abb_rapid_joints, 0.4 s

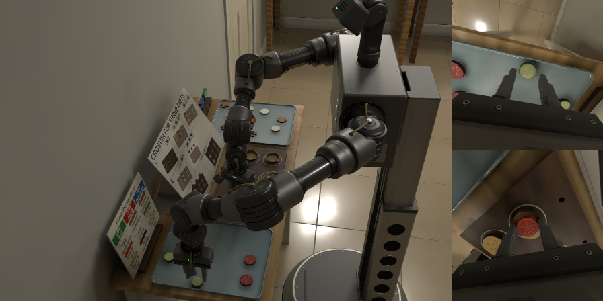R joints 88 -20 -113 73 -68 5 -56, 445 111 47, 0 0 -100, 87 -50 0, 39. L joints 93 49 -123 80 -60 7 28, 541 461 46, 0 0 -100, 100 -10 0, 42. Torso joints 856. Base. Camera 275 1379 1346, 12 -75 -65, -99 -12 -5
T_ROB_R: MoveAbsJ [87.9,-19.6,-112.8,72.9,-68.5,4.7,-56.4], vmax, fine, tool0;
T_ROB_R: g_MoveTo 38.9;
T_ROB_L: MoveAbsJ [93.4,48.6,-122.5,80.4,-60.5,6.9,27.6], vmax, fine, tool0;
T_ROB_L: g_MoveTo 41.5;
Set_torso [855.9];
Set_base [0.0,0.0,0.0];

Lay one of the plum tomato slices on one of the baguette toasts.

T_ROB_R: MoveAbsJ [87.7,-19.4,-113.0,73.1,-68.2,4.2,-56.4], vmax, fine, tool0;
T_ROB_R: g_MoveTo 38.0;
T_ROB_L: MoveAbsJ [92.9,48.4,-122.5,79.9,-60.1,6.9,27.4], vmax, fine, tool0;
